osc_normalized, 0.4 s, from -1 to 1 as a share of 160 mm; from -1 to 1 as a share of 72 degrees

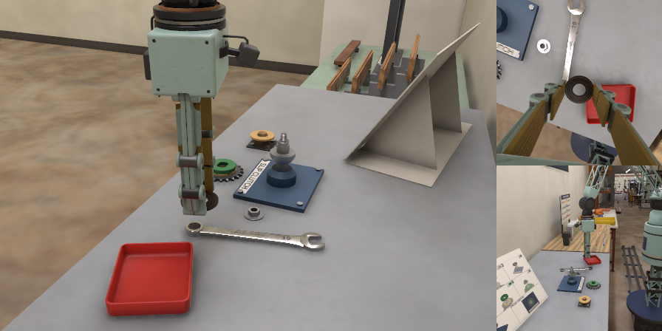R 611 415 112, 1 2 -100, 24 -97 -1, 56. Camera 874 -124 457, -29 84 -46, 94 33 2

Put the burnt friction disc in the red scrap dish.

[-0.131, -0.488, -0.178, -0.002, -0.004, 0.110, 0.48]
